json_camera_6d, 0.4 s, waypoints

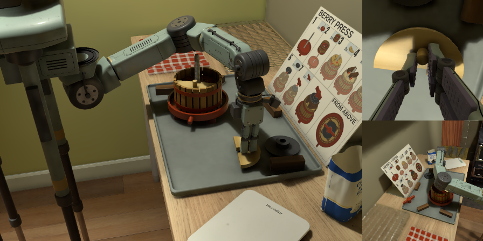R 185 65 1183, 4 83 55, 20 54 -82, 13. Base. Camera 772, -4 -83 -56
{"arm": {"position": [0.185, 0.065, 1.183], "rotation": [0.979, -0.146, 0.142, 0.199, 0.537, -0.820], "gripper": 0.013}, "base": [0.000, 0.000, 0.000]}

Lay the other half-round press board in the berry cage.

{"arm": {"position": [0.178, -0.021, 1.159], "rotation": [0.944, -0.215, 0.249, 0.327, 0.513, -0.794], "gripper": 0.007}, "base": [0.000, 0.000, 0.000]}
